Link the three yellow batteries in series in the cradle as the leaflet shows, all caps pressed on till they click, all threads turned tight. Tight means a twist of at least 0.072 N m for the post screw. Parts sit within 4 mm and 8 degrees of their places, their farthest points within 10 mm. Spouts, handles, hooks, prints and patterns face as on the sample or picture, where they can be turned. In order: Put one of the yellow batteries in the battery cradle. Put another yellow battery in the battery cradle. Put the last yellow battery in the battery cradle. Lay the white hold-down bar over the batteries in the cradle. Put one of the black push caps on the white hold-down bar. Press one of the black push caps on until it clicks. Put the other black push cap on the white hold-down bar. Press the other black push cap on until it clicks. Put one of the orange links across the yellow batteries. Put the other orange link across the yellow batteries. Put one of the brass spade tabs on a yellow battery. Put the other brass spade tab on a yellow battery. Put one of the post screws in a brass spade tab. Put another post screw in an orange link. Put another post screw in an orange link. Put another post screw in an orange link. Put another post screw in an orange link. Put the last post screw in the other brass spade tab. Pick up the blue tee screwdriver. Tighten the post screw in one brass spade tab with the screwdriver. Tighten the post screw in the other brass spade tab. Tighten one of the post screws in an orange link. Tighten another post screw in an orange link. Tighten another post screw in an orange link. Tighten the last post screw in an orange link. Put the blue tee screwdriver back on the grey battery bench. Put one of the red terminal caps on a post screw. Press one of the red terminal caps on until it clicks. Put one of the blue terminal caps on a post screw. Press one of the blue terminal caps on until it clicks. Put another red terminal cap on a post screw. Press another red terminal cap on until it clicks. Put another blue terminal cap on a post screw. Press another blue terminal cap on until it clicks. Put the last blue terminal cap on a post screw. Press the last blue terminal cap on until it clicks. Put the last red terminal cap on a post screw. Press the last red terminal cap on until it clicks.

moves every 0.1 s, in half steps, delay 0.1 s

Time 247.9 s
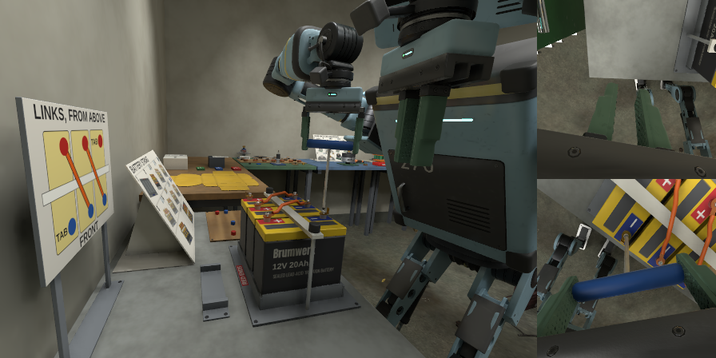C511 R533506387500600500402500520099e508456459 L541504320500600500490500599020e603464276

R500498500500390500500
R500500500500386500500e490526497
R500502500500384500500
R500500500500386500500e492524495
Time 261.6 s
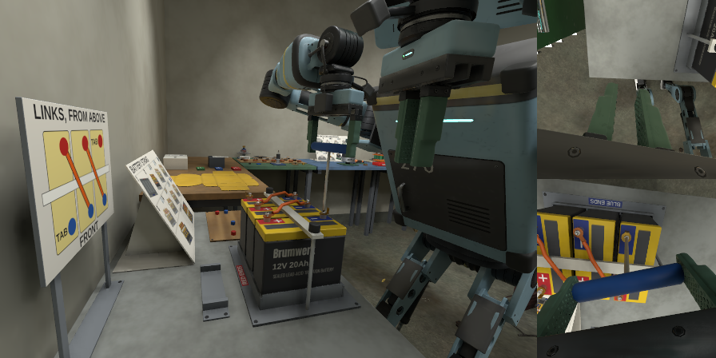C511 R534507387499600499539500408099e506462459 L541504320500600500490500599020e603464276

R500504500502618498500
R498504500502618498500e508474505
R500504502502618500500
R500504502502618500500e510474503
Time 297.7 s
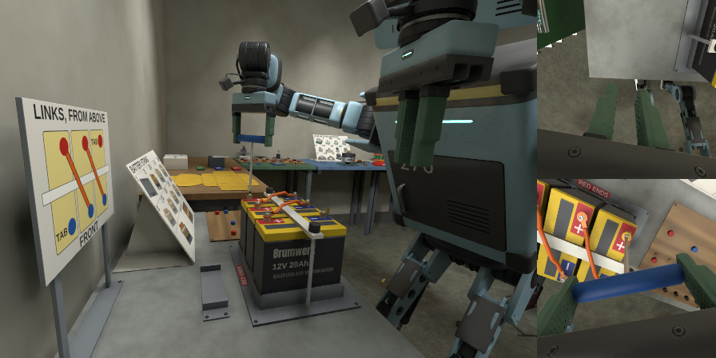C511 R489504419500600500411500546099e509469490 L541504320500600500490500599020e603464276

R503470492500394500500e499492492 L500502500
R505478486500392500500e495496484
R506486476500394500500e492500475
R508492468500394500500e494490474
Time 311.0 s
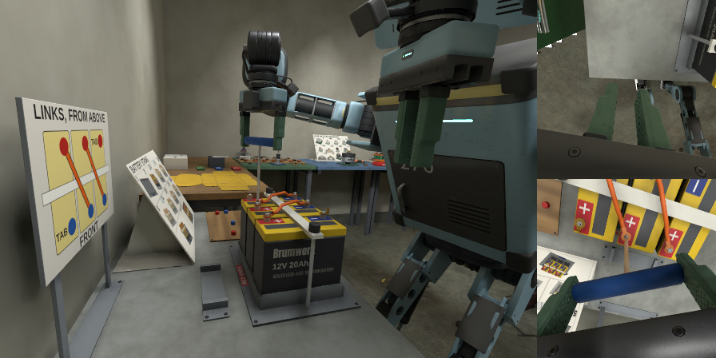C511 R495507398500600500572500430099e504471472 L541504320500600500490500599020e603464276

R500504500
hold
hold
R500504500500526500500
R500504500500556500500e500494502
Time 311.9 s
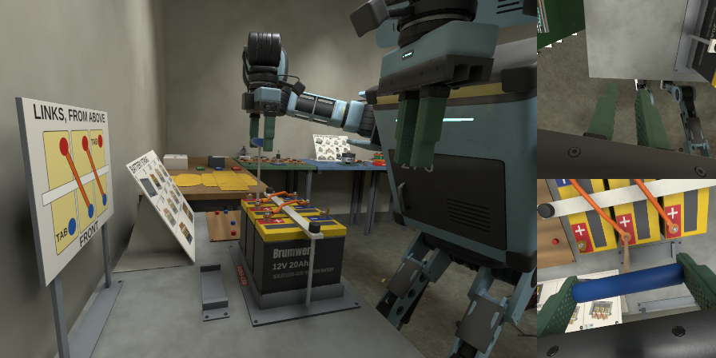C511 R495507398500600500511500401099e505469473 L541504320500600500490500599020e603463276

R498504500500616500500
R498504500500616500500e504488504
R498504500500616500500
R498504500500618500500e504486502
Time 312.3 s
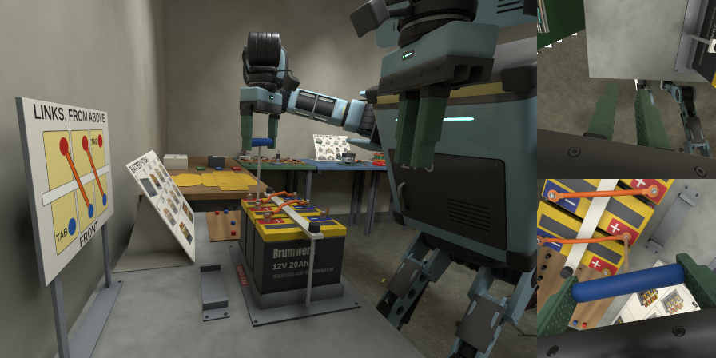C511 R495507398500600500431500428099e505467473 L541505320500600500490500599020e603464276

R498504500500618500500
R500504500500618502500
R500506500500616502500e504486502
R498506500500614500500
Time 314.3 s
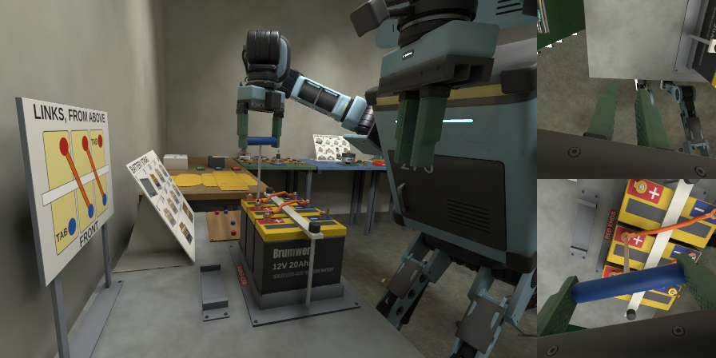C511 R495506398500600500558500582099e509456474 L541504320500600500490500599020e603464276

R500500500500386500500
R500500500500386500500
R500500500500386500500e496514500
R500500498500386498500
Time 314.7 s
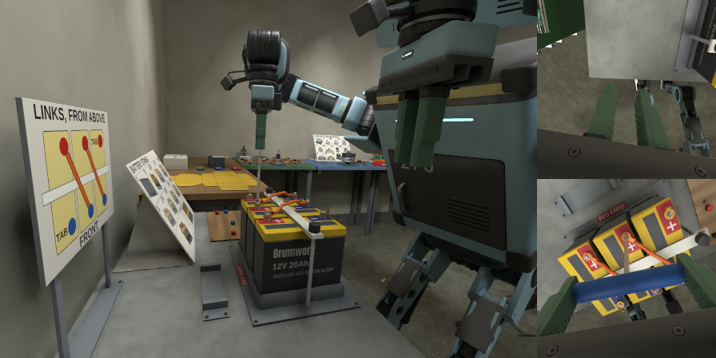C511 R495506399500600500477500597099e507460474 L541504320500600500490500599020e603464276

R500498498500384500500
R500498500500382500500e496512500
R500500500500384500500
R500500500500384500500e496512498
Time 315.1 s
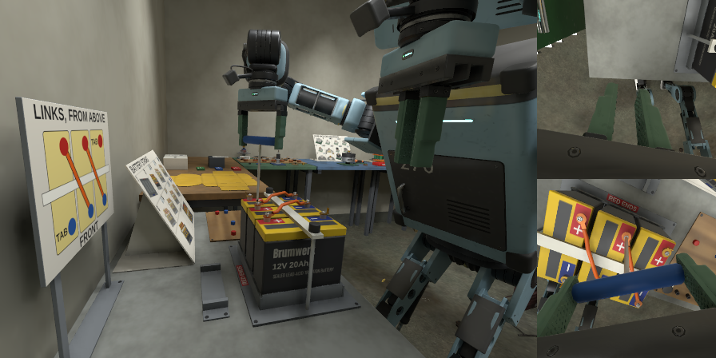C511 R495506398500600500410500544099e506463473 L541504320500600500490500599020e603464276

R500502500500386500500
R500500500500384500500e496512496
R500500500500384500500
R500498500500384500500e498508500
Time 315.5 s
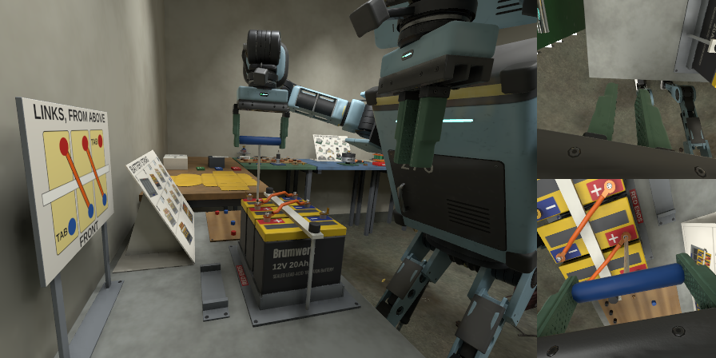C511 R495506398500600500409500460099e506466473 L541505320500600500490500599020e603464276

R500500500500384500500
R502500498500384500500
R502500500500384500500e498510500
R500500500500384500500
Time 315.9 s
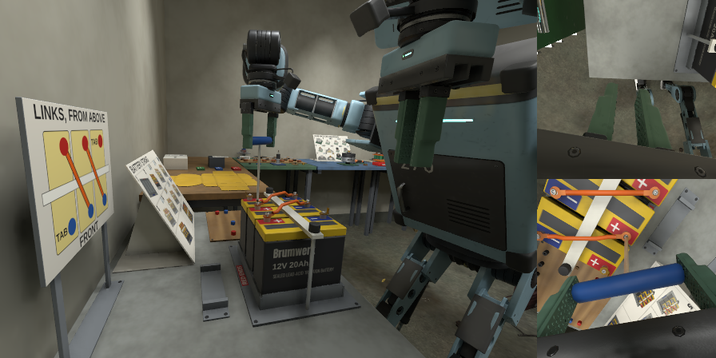C511 R495506398500600500473500404099e505468473 L541504320500600500490500599020e603464276

R500500500500384500500
R500500500500388500500e498508498
R500500500500410500500
R500500500500434500500
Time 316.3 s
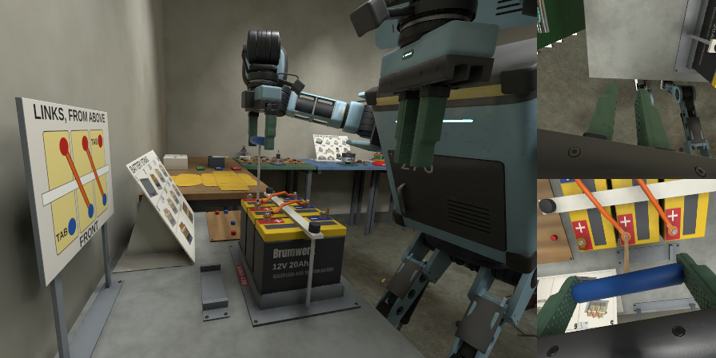C511 R495506398500600500553500415099e504470472 L541504320500600500490500599020e603464276

R500506500500462500500
R500510500
hold
R500504500500500500500
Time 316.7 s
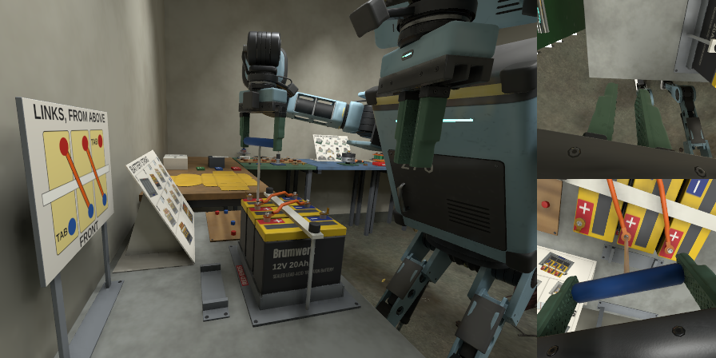C511 R495507398500600500572500430099e504472472 L541504320500600500490500599020e603464276

R500504500
hold
R500504500500504500500
R500504500500526500500
R500504500500554500500e500494502
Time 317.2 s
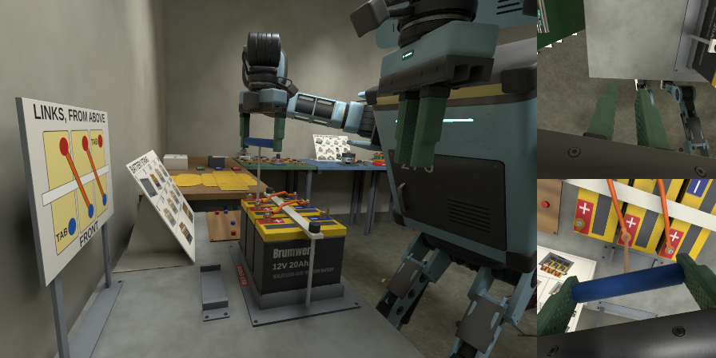C511 R495507398500600500570500428099e504472472 L541504320500600500490500599020e603464276

R500504500500582500500
R500504500500604500500e504490504
R500504500500614500500
R500504500500618500500e502490500
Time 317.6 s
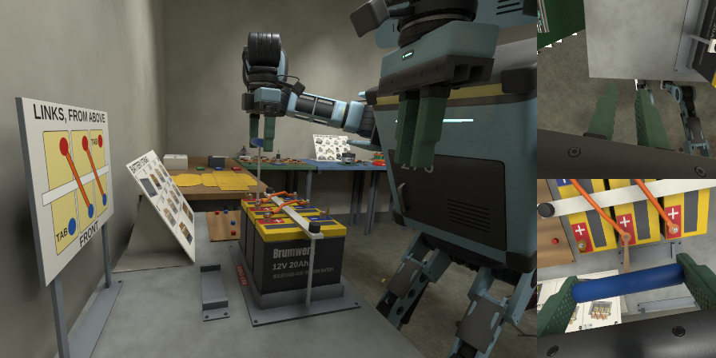C511 R495507398500600500512500401099e505469473 L541504320499600500490500599020e603464276

R498504498500618500500
R498506500500618500500e504486504
R498506500498616500500
R500506500498618500500
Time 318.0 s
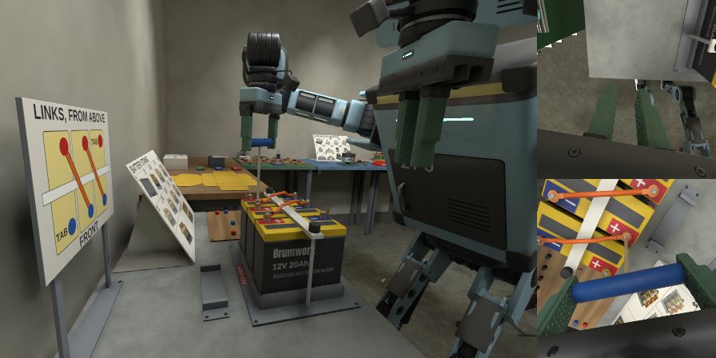C511 R495507398500600500431500428099e505467473 L541504320500600500490500599020e603464276

R498506498500618500500e504488504
R498506498500618500500
R498506500500616502500
R500506500500616502500e504488504
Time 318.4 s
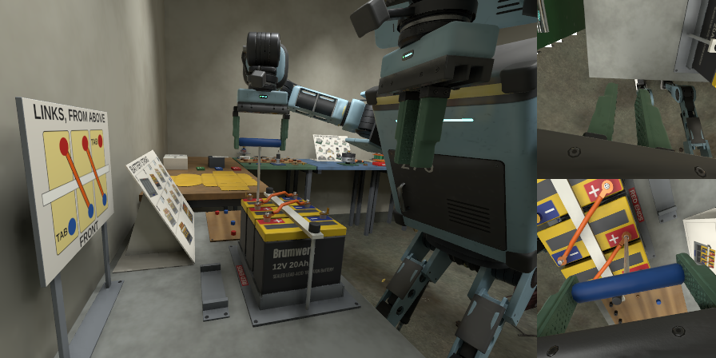C511 R495507398500600500400500507099e506464473 L541504320500600500490500599020e603464276

R498506500500616500500
R498506500500618500500
R498506502500618502500e506484504
R500506502500618502500
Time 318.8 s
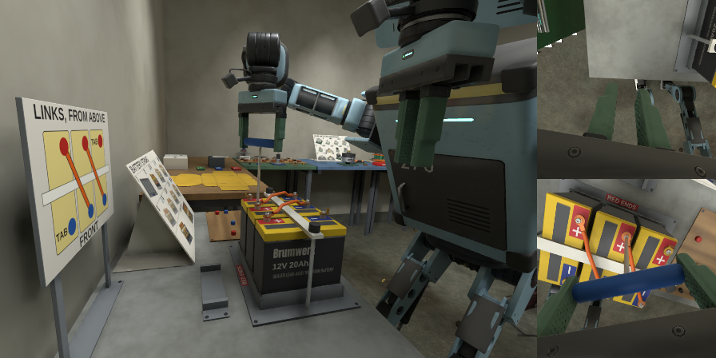C511 R495507398500600500441500581099e507461474 L541504320500600500490500599020e603464276

R500506502500618502500
R498506500500618500500e506482500
R498506500500616500500
R500506500502614500500
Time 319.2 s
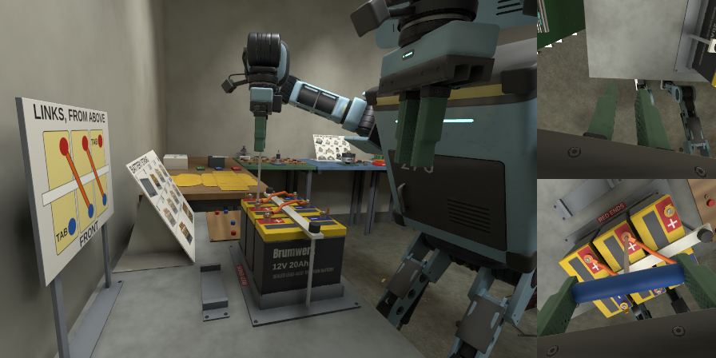C511 R495507398500600500524500597099e508458474 L541504320500600500490500599020e603464276

R500506502502594500500
R500504502500570500500e504488500
R500498502500538500500
R500494500502510500500
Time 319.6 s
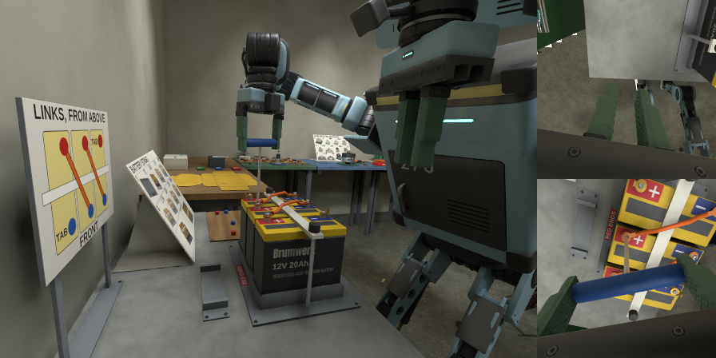C511 R495507398500600500576500564099e509456474 L541504320500600500490500599020e603464276

R500492500502478500500
R500494500502448500500
R500498500500418500500
R498500500498396500500e496512502
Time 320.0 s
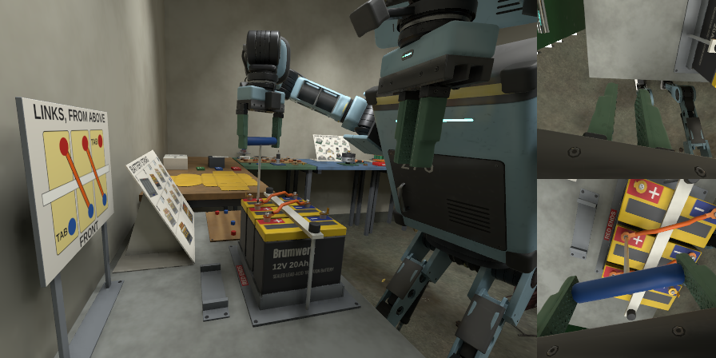C511 R495506398500600501557499582099e508457473 L541504320500600500490500599020e603464276

R498500500500388500500
R500498500500384500500
R500500500500384500500e496514502
R500500500500384500500
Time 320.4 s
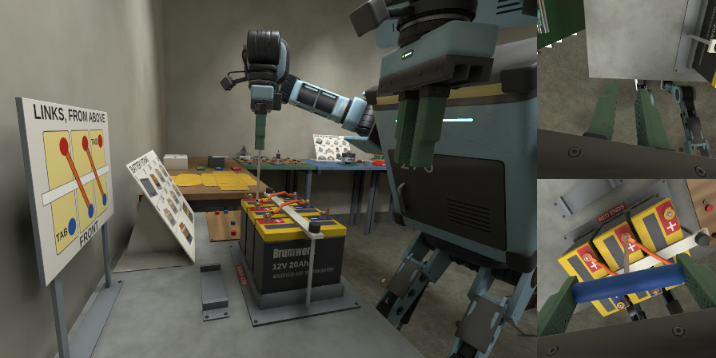C511 R495506398500600500476500597099e507460474 L541504320500600500490500599020e603464276

R500500500500384500500
R500502500500384498500e496512498
R500500498500386500500
R500498498500384500500
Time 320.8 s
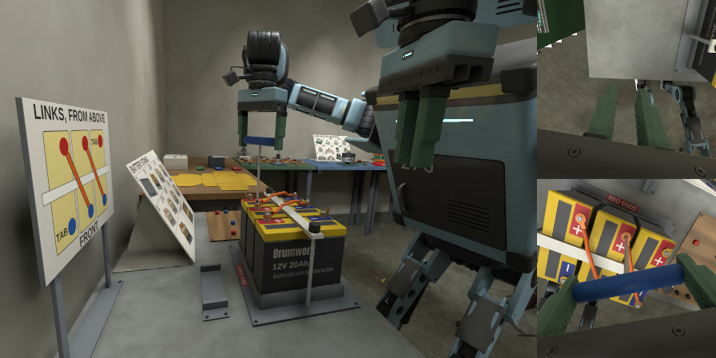C511 R495506398500600500410500544099e506463474 L541504320500600500490500599020e603464276

R500500500500384500500e496514498
R500500500500384500500
R500500500500384500500e498508500
R502500500500386500500
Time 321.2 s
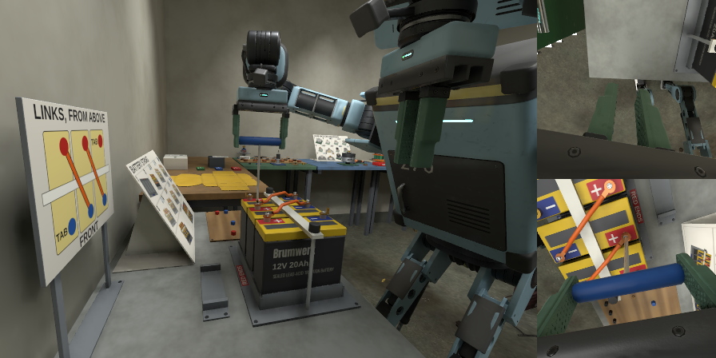C511 R495506398500600500409500459099e505466473 L541504320500600500490500599020e603464276

R502500500500386500500
R500500500500384500500e496514496
R500500500500384500500
R500500500500384500500e498508498
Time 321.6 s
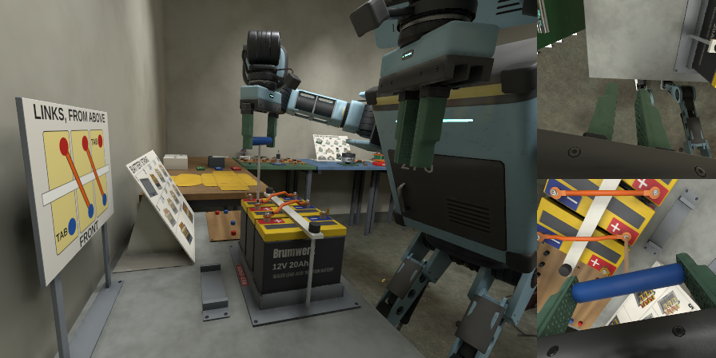C511 R495506398500600500473500404099e505469473 L541504320500600500490500599020e603464276

R500500500500384500500
R500498500500388500500
R500500500500408500500e498506500
R502500500500432500500
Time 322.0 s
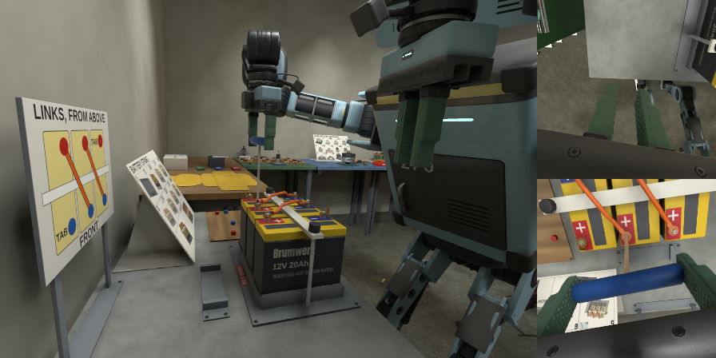C511 R495506398500600500553500415099e504471472 L541504320500600500490500599020e603464276

R502506500500464500500
R500510500500488500500
R500508500
R500504500
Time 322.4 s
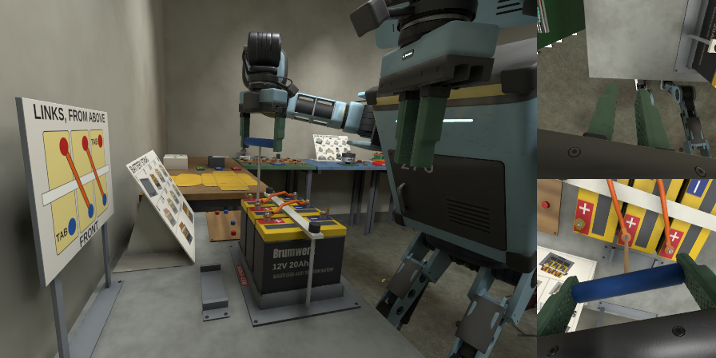C511 R495507398500600500572500431099e504472472 L541504320500600500490500599020e603464276

hold
hold
R500504500500526500500
R500504500500556500500
R500504500500584500500e500492504
